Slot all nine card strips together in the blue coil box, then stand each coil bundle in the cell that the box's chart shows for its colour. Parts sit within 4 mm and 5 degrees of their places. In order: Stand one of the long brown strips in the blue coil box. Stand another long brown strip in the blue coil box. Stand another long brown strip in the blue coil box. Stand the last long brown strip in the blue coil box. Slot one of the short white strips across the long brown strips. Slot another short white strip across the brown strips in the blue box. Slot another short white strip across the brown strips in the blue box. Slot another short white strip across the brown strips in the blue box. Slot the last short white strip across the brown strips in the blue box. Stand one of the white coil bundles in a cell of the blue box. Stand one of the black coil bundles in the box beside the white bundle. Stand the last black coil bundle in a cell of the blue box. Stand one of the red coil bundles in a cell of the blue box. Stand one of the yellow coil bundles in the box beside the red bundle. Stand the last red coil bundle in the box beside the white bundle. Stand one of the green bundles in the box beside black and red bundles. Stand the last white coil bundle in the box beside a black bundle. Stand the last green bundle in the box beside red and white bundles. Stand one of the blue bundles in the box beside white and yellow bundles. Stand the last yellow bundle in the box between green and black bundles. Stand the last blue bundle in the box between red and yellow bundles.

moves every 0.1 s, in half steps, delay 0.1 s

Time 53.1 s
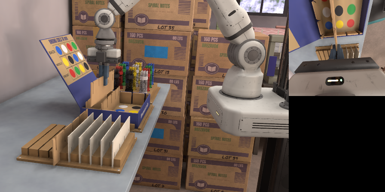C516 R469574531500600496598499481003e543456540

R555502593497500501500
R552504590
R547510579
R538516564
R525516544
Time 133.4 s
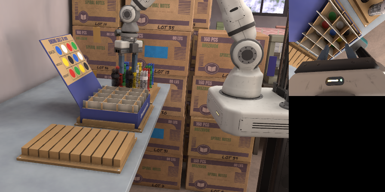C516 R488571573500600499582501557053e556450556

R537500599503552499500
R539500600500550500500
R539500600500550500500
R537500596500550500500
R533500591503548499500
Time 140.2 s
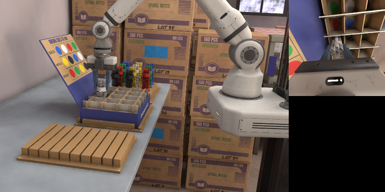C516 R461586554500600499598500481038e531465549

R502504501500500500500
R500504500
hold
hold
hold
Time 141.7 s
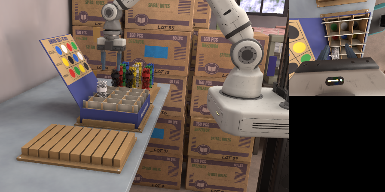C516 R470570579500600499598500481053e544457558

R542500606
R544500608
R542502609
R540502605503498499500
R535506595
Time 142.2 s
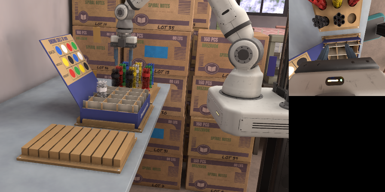C516 R481570607500600499598500482053e548458570

R530510580
R522512556
R513510532
R504506512
hold
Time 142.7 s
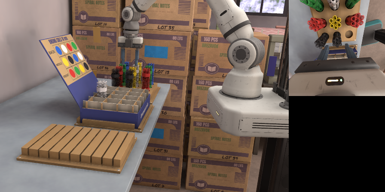C516 R486573620500600499598500482053e549460577

R500502500
hold
hold
R500500500
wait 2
R502512501
R502528501500502500500
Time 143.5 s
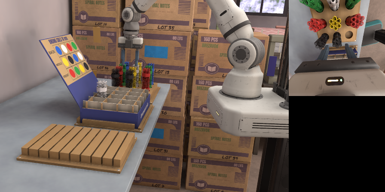C516 R486574620500600500598500482053e548460577

R503548499
R500558500
R500552500
R500538500
R501518498
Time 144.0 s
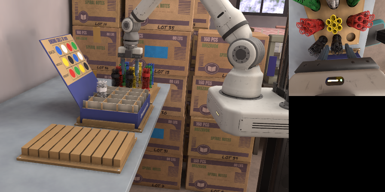C516 R486586620500600500598500481053e543465581

hold
hold
R500500500500500500483
hold
hold
R500498500
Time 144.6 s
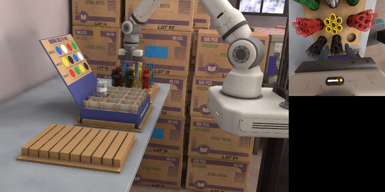C516 R486587620500600500598500481044e543465581

hold
hold
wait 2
R500490500
R500476500
R500452500
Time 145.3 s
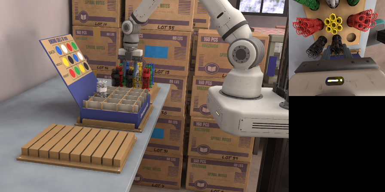C516 R486586620500600500598500481038e544464580

R500432496
R499414483
R497410467
R494422446
R489440427
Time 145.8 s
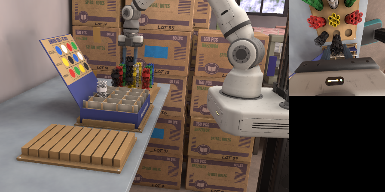C516 R486566615500600500598500481038e552456571

R485464411498500499500
R484482401
R483494395
R484496393
R484498393
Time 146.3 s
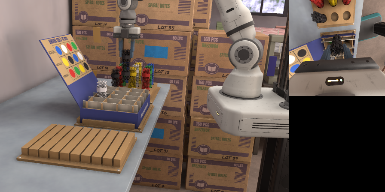C516 R482559591501600500598499481038e555451559

R483500395
R483500395
R485500396
R486498406499498502500
R488500422
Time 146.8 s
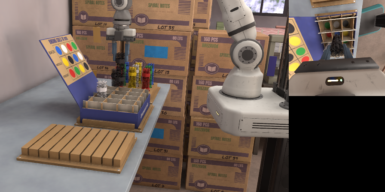C516 R478559563501600500598499481038e555450549

R492500445
R495500466498500499500
R498500485
hold
R500502500
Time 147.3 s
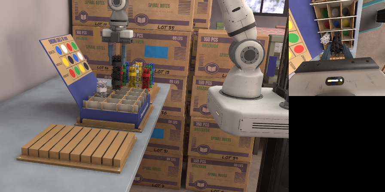C516 R476559552500600499598499482038e554450546

hold
hold
hold
R502512501
R502528501
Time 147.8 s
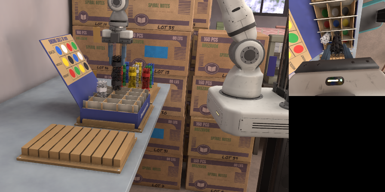C516 R476560552500600499598499482038e554450546

R500552500
R500572500500502500500
R500584500
R500582500
R500564500
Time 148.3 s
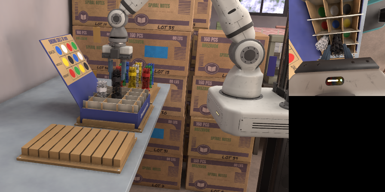C516 R476579552501600499598499481038e544456547

R500546500
R500528500
R500518500500500500507
hold
hold
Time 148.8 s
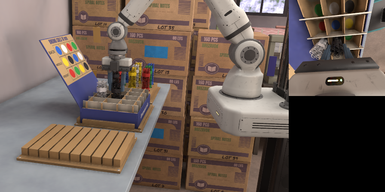C516 R476586552501600499598499481045e539459548

hold
hold
hold
R500488500
R500474500
R502448501
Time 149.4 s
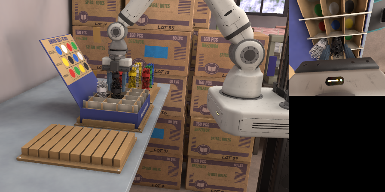C516 R476585552501600499598499481045e540458547

R501426506500500500508
R500416523
R497422543
R493444571
R491466593500500500500
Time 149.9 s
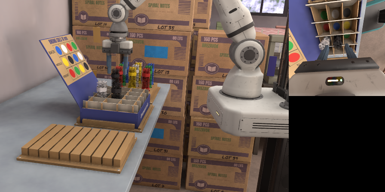C516 R476566558500600499598499481053e550452550

R490486607
R488496613
R490500614
R490500614
R490500614
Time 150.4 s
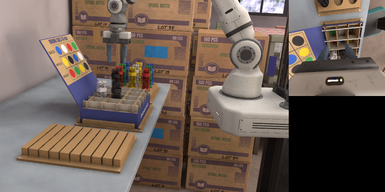C516 R473563587500600498598499481053e547456562

R490500614
R489508611
R490516607
R491528589502498501500
R494536567
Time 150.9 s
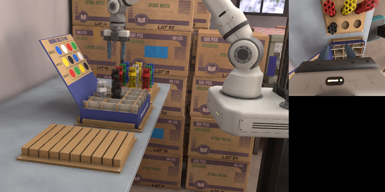C516 R470566616500600498598499481053e541465577

R495534537
R498528518
R500516504
R500508500
hold
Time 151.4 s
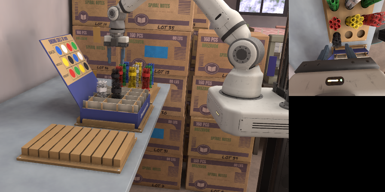C516 R469573624500600499598500482053e538469581

hold
hold
R501514498
R501530498
R500550500
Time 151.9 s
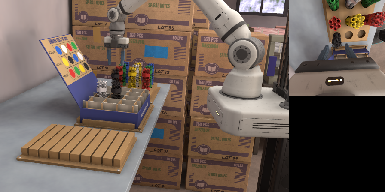C516 R469576623500600499598500482053e537470581

R498558499500502500500
R501554498
R500538500
R500520500
hold
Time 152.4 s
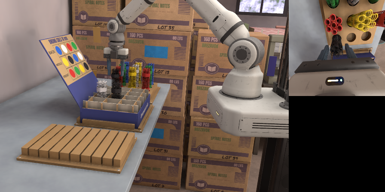C516 R469588623500600499598500481053e534475583

hold
R500498500500500500482
hold
hold
hold
hold
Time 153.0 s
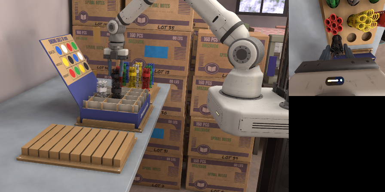C516 R469587623500600499598500481038e533475583

hold
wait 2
R500490500
R503478499
R503456499
R504436498
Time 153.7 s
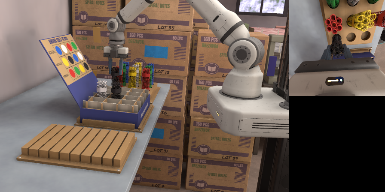C516 R469583623500600499598500481038e535472582

R506418490
R513412480
R523418463
R533434447
R543454432
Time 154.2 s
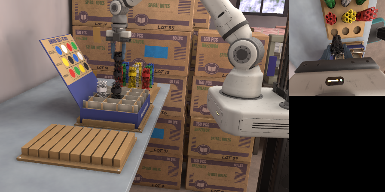C516 R474562616500600499598500481038e545461574

R550472420
R551488414
R551496414
R553500415
R552500417
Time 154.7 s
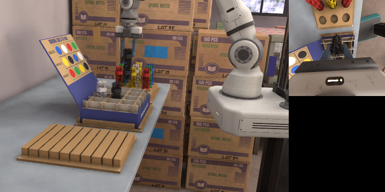C516 R487559594500600499598500481038e559450561

R548500424
R538500436
R528500456
R516500475
R507500488
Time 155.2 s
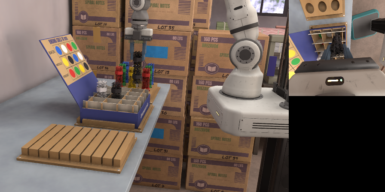C516 R496559580500600499598500481038e567445554

R502502497
hold
hold
R499500502
hold
R500500500
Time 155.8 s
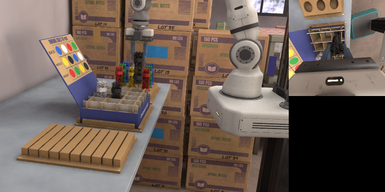C516 R496559579500600499598500481038e567445554

hold
R500502500
R500512500
R498526499
R499550497
R499572497
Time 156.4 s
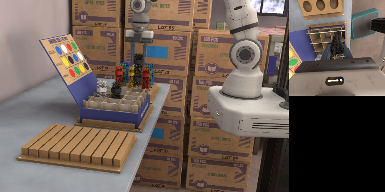C516 R496563579500600499598500481038e564447555

R498584499
R498582499
R500564500
R500544500
R500528500
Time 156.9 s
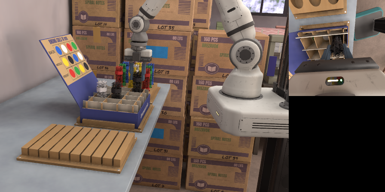C516 R496583579500600499598499481038e552452559

R500518500500500500507
R500508500
hold
hold
hold
